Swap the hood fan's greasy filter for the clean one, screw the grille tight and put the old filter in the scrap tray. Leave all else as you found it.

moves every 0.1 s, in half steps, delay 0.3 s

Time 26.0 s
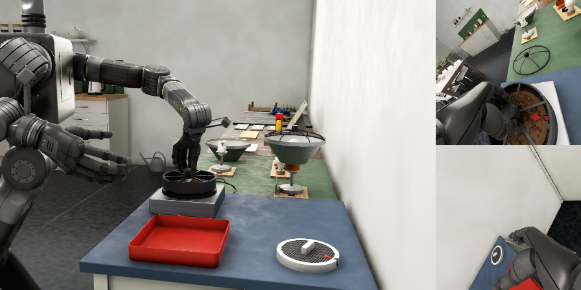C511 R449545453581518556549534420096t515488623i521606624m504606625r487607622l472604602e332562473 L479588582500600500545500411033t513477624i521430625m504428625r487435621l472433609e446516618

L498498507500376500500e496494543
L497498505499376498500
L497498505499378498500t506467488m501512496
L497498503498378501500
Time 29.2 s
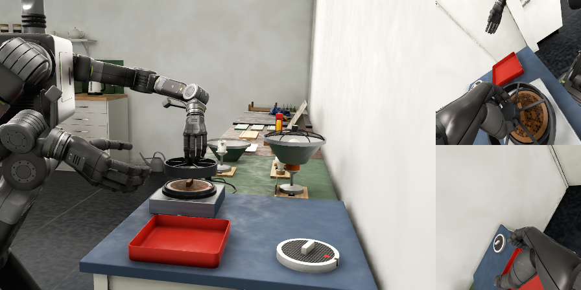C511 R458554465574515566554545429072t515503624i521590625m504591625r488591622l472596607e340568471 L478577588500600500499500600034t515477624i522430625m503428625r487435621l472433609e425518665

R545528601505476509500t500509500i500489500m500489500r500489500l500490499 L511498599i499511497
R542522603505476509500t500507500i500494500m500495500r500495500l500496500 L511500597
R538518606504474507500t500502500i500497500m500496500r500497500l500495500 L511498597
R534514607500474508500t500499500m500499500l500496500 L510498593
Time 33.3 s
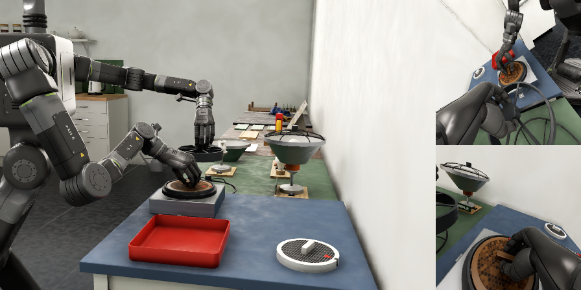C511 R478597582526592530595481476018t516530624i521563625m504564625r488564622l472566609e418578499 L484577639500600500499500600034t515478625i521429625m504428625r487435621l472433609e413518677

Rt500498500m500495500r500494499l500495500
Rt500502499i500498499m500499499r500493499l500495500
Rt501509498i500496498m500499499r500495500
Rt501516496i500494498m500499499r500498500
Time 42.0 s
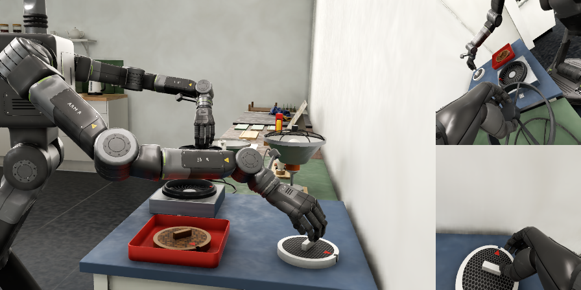C511 R557600486537591516576480438028t515525625i521569626m504568625r488569621l472571609e443553476 L484577638500600500499500600034t515478624i521430625m504428625r487435621l472433609e412518677

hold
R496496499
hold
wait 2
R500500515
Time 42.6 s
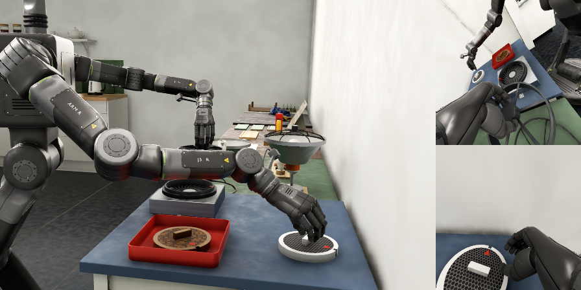C511 R557600486537591516576480438028t515525625i521569626m504568625r488569621l472571609e443553476 L484577638500600500499500600034t515478624i521430625m504428625r487435621l472433609e412518677

R502500530
R508502552501500502500
R511502559
R510502557
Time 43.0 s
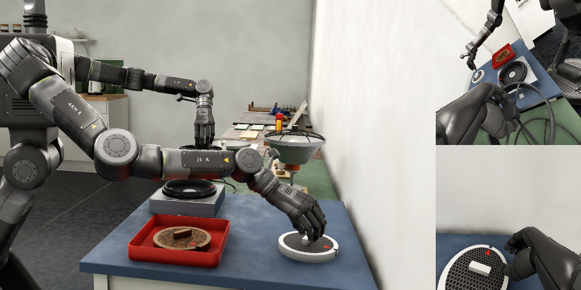C511 R557600488537591516576480438028t515525625i521569626m504568625r488569621l472571609e443553477 L484577638500600500499500600034t515478624i521430625m504428625r487435621l472433609e412518677

R505500540
R501498518
R499498504
hold
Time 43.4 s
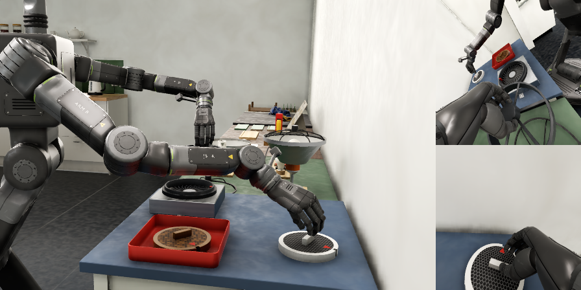C511 R560601499536592516576481438028t515525625i521569626m504568625r488569621l472571609e446553485 L484577638500600500499500600034t515478624i521430625m504428625r487435621l472433609e412518677

Lt503481495i499511497
hold
R498504499
R496516499
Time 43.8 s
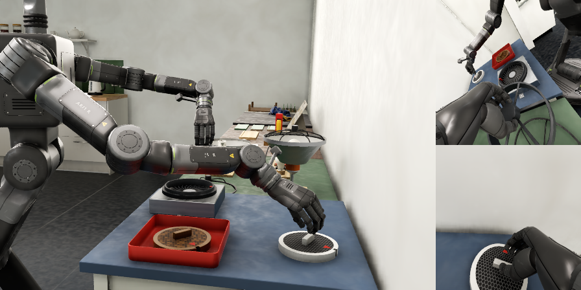C511 R560601500536592516576481438028t515525625i521569626m504568625r488569621l472571609e447552487 L484577638500600500499500600034t515478624i521430625m504428625r487435621l472433609e412518677

R496526499
R497530497
R497526497 Lt500481496m501508498
R498522499
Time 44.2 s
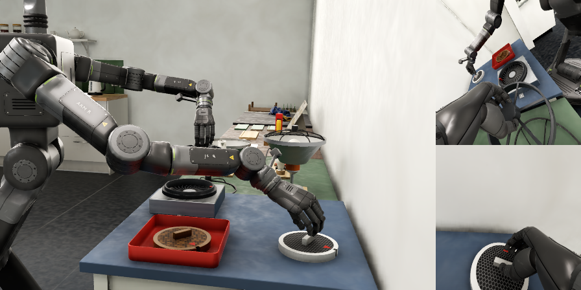C511 R560603500536592516576481438028t515525625i521569626m504568625r488569621l472571609e447553487 L484577638500600500499500600034t516478624i521429625m504428625r487435621l472433609e412518677

R498516501
hold
hold
R497502497t500499500
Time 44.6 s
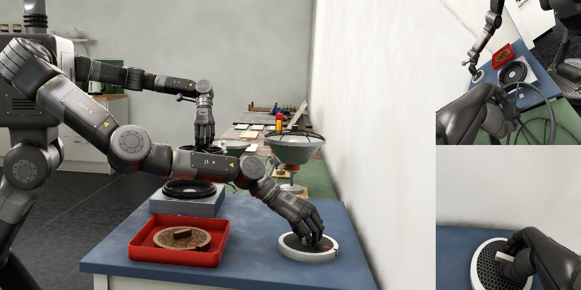C511 R560609500536592516576481438028t515526625i521569626m504568625r488569621l472571609e447553490 L484577638500600500499500600034t516478625i521430625m504428625r487435621l472433609e412518677

Rt500506500i500493500m500495500r500495500l500495500
hold
Ri500493500m500495500r500495500l500495500
Rt499505500i500493500m500495500r500495500l500495500
Rt499505500i500493500m500495500r500495500l500495500
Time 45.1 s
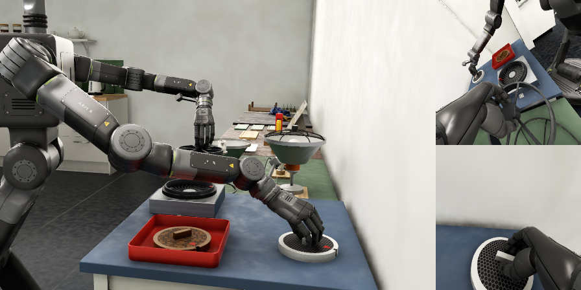C511 R560609501536592516576481438025t515527625i521567626m504567625r488568621l472570609e448553491 L484577638500600500499500600034t516478625i521430625m504428625r487435621l472433609e412518677

Rt499503500m500495500r500495500l500495500
Ri500495499m500499500r500494500l500494500
Rt500508497i500493497m500499499r500499500l500493500
Rt501515495i500491496m501498498r500498499
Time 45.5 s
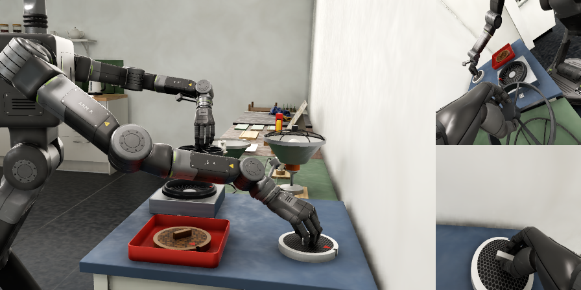C511 R560609500536592516576481438012t516533625i521559627m504561626r488561622l472563609e448553491 L484577638500600500499500600034t516478625i521430625m504428625r487435621l472433609e412518677

R496502499502500499500t501518493i499491496m501496498r500497499
Rm500497499r500498499
Rt501516495i499490497
hold
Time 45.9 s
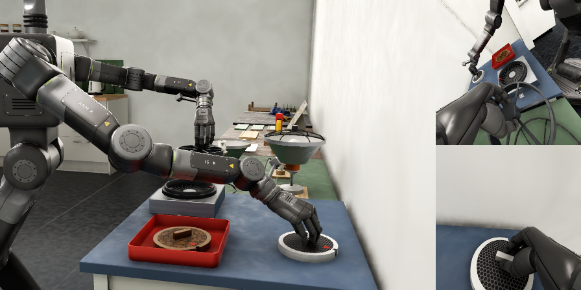C511 R560609500536592516576481438010t516533625i521558626m504559625r487559622l472555609e448553491 L484577638500600500499500600034t516478625i521430625m504428625r487435621l472433609e412518677

Rr500499500
hold
R497496497
R497482497
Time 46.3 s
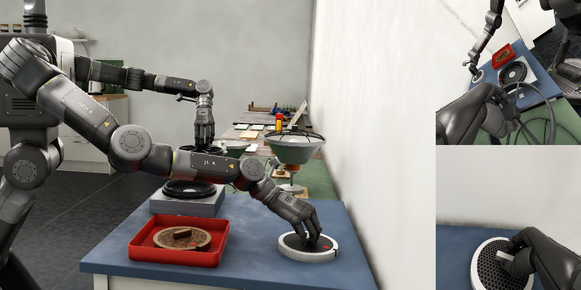C511 R560609500537592516576481438009t516534625i521558626m504559625r487560621l472554609e448553490 L484577638500600500499500600034t516478625i521430625m504428625r487435621l472433609e412518677

R496462501500498500500
R483436515500494500500e489504462
R465422531500490500500
R445424549500488500500
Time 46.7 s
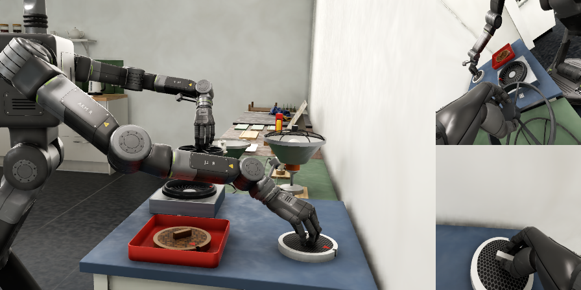C511 R560609500536592516576481438009t516534625i521558626m504559625r487560622l472554609e447553490 L484577638500600500499500600034t516478625i521430625m504428625r487435621l472433609e412518677

R435432562500488500500
R427440571500486500500 Lt500480495i499511498
R427446573501486502500r501498499
R423456574501486502500e482514488
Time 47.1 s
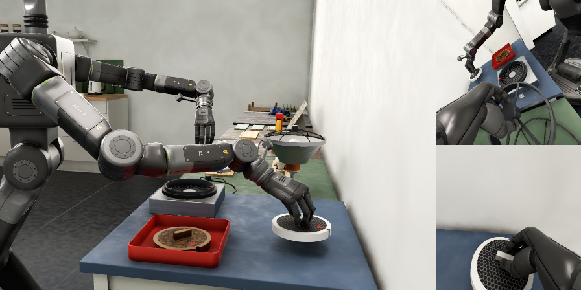C511 R554596506536592518579481442009t516534625i521558626m504559625r487560622l472554609e443556481 L484577638500600500499500600034t516478625i521430625m504428625r487435621l472433609e412517677

R422462576501486502500
R420470577500486500500
R419476579500486500500
R417484582500488500500
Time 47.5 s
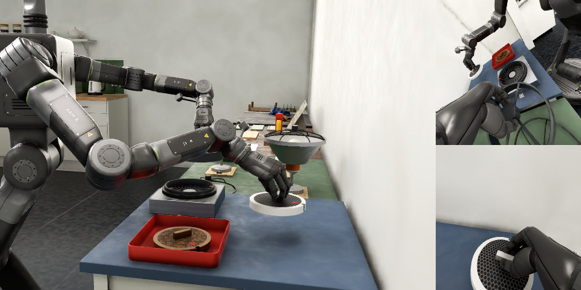C511 R540586520533592521584481449009t516534625i521558626m504559625r488559621l472554609e438560478 L484577638500600500499500600034t515478625i521429625m504428625r487435621l472433609e412518677

R417490582502488501500e485520519
R417494580502486501500e485518521
R418496577500486500500e486520525
R418498577500486500500e486522531
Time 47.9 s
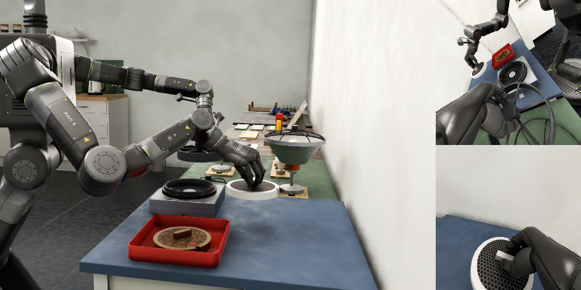C511 R524581536532592523588481457009t516534625i521558626m504559625r488559621l472554609e434564479 L484577638500600500499500600034t515478625i521429625m504428625r487435621l472433609e412518677

R419498579500486500500e485520535
R418496577502488499500e486518539
R417496580502488499500
R416498578500486500500
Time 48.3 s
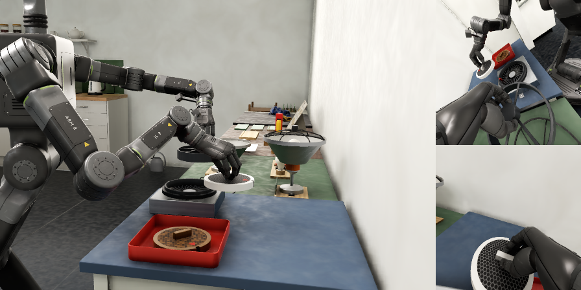C511 R508581552529592526592481465009t516534625i521558626m504559625r488559621l472554609e431568484 L484577638500600500499500600034t515478625i521429625m504428625r487435621l472433609e412518677

R418502577500486500500
R425512571500488500500e482516540
R435520562502488499500
R455528540
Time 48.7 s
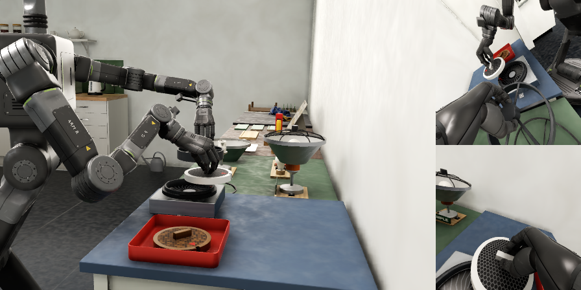C511 R491581568527592529594481473009t516534625i521558626m504559625r488559621l472554609e428572492 L484577639500600500499500600034t515478625i521429625m504428625r487435621l472433609e412518677

R476530519502494501500
R492518502
R497506497500498500500
hold
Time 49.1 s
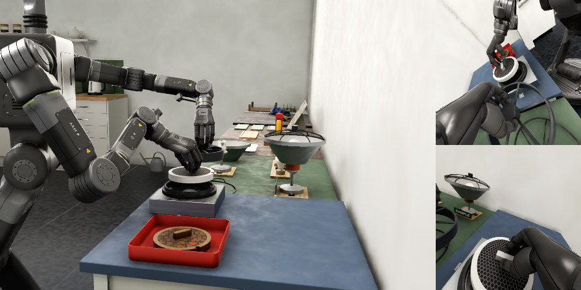C511 R479585581525592531596481480009t516534625i521558626m504559625r488559621l472554609e423575499 L484577639500600500499500600034t515478625i521429625m504428625r487435621l472433609e413518677

hold
hold
hold
hold
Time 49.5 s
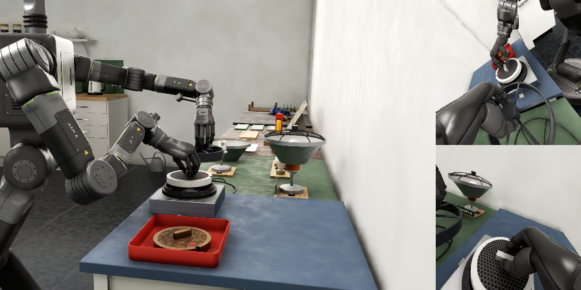C511 R478588582524592532596481482009t516534625i521558626m504559625r488559621l472554609e422576498 L484577638500600500499500600034t515478625i521429625m504428625r487435621l472433609e413518677

R499496496
hold
Lt502480495
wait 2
R498504499501502502500
R498512499501504502500
R498516499
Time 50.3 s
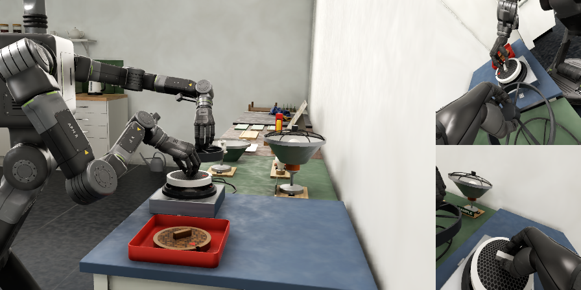C511 R478588582524592532596481482009t516534625i521558626m504559625r488559621l472554609e422576498 L484577638500600500499500600034t515478625i521429625m504428625r487435621l472433609e413518677

R498516499
R499518496
R499520496
R497522497
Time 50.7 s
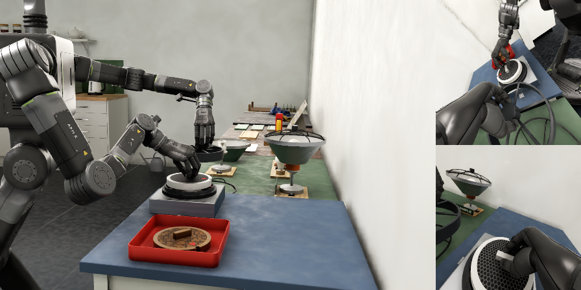C511 R478591582524592532596482480009t516534625i521558626m504559625r488559621l472554609e421577499 L484577639500600500499500600034t515478625i521429625m504428625r487435621l472433609e413518677

R498522499e496500495
R498514499e499500496
Re502498499
hold
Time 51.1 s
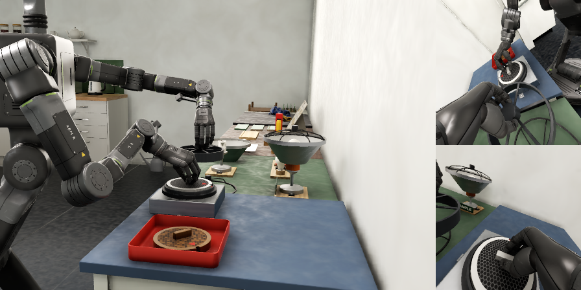C511 R478595582524592532596482480009t516534625i521558626m504559625r488559621l472554609e420577498 L484577638500600500499500600034t515478625i521429625m504428625r487435621l472433609e413518677

Rr500499500
hold
R499498496t500508498i500494498m500498499r500499500
Rt501500500i500499500m500499500r500500499
Rt500499500i500501500m500501500r500501500l500501500
Rt500499500i500502500m500502500r500502500l500502500
Rt500499500i500503500m500503500r500503500l500503500
Rt500498500i500503500m500503500r500504500l500504500
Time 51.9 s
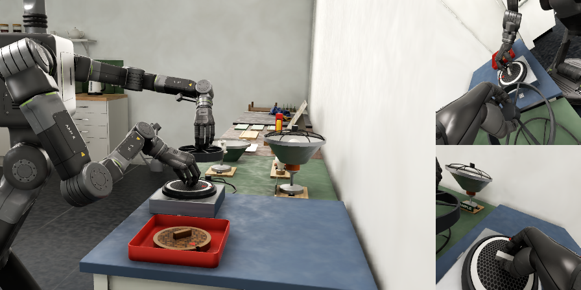C511 R478597582524592532596482480011t516532625i521559627m504559625r488559621l472554609e420577497 L484577638500600500499500600034t515478625i521429625m504428625r487435621l472433609e413518677

Rt499493499i500509499m500508500r500509500l500509500
Rt499491499r500507500l500512500
Rt499492499i500505499r500504500l500510500
Rt499494500l501506500
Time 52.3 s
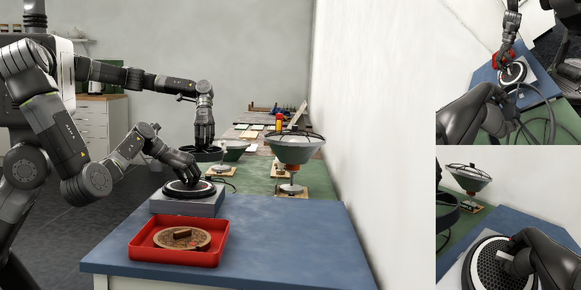C511 R478597582524592532596482480016t516531625i521562626m503563625r488563621l472558609e420577497 L484577638500600500499500600034t515478625i521429625m504428625r487435621l472433609e413518677

R498490499t499492500i500503500m500504500r500503500l501506500 L496496487
R498470499t499486500i500509500m501509500r500509500l500510500 L495498468
R500444492497496497500t500484500i500514500m501514500r500513501l500513500 L492498442
R504420476490488493500t500486500i500517500m500516500r500517500l500514500e536480488 L489498418
